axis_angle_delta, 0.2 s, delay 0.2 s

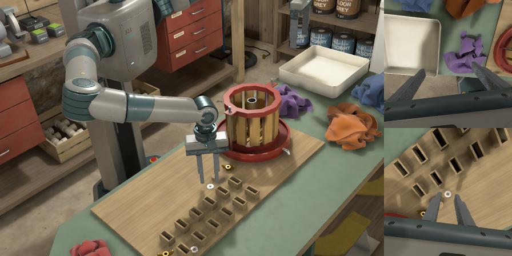R 615 -342 52, 0 0 -100, -83 -56 0, 36. L 666 339 257, 0 0 -100, 0 -100 0, 128. Base. Camera 1143 -1193 967, -46 68 -58, 86 51 -9

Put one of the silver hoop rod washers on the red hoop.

right position: 0.0 0.1 -1.6
left position: 0.0 0.0 0.0; rotation: -0.97 0.22 -0.03 0.1
base: 0.0 0.0 0.0
